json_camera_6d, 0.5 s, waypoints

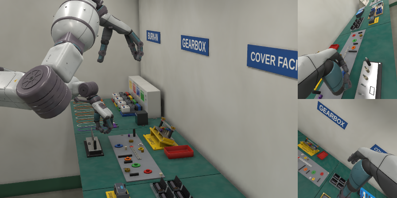R -112 -159 1408, 2 97 22, 94 -10 32, 119, tips 21 -14 152, 30 130 154, 6 130 155. L -236 181 1977, 1 97 23, -85 -12 52, 0, tips 24 -44 134, 28 -69 136, 8 -55 83. Base. Camera 691, -2 -98 -22
{"right": {"position": [-0.112, -0.159, 1.408], "rotation": [-0.335, -0.202, 0.920, 0.942, -0.097, 0.322], "gripper": 0.119, "thumb": [0.021, -0.014, 0.152], "index": [0.030, 0.130, 0.154], "middle": [0.006, 0.130, 0.155]}, "left": {"position": [-0.236, 0.181, 1.977], "rotation": [-0.532, 0.202, -0.822, -0.847, -0.116, 0.519], "gripper": 0.000, "thumb": [0.024, -0.044, 0.134], "index": [0.028, -0.069, 0.136], "middle": [0.008, -0.055, 0.083]}, "base": [0.000, 0.000, 0.000]}

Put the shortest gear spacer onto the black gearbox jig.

{"right": {"position": [-0.112, -0.159, 1.408], "rotation": [-0.335, -0.200, 0.921, 0.942, -0.097, 0.322], "gripper": 0.119, "thumb": [0.021, -0.014, 0.152], "index": [0.030, 0.130, 0.154], "middle": [0.006, 0.130, 0.155]}, "left": {"position": [-0.303, 0.168, 2.017], "rotation": [-0.433, 0.206, -0.878, -0.901, -0.099, 0.422], "gripper": 0.000, "thumb": [0.025, -0.048, 0.131], "index": [0.028, -0.066, 0.134], "middle": [0.008, -0.055, 0.083]}, "base": [0.000, 0.000, 0.000]}
